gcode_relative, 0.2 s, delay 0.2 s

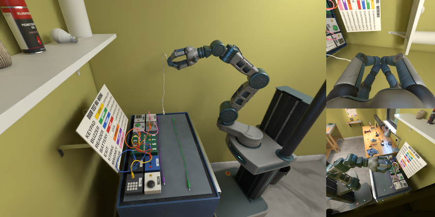R 530 -272 1425, 90 -32 -29, -4 -72 69, 6, tips 0 -13 155, 13 0 156, 0 12 156, -12 0 156. Base. Camera 771 561 1676, -19 -81 -55, -97 23 -1

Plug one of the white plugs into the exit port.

G91 G1 X-7.4 Y3.3 Z-10.3 A0.2 B0.3 C0.2 S0.0
